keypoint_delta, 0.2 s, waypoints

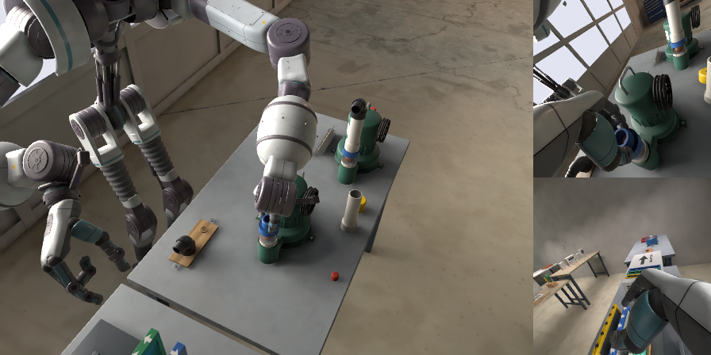R -288 707 447, 70 64 -31, -42 1 -91, 35, tips 21 20 153, 22 96 155, 9 55 93. L 19 953 801, -1 100 -1, 26 0 -97, 32, tips 23 -31 153, 34 -83 154, 9 -83 154. Base. Camera 1125, 1 70 72, 100 -1 0

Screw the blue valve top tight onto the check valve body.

R500499501503500504499500495t500500500m500499500 L498500501489499513518499487t501475493i498512497m500510497 B500500500
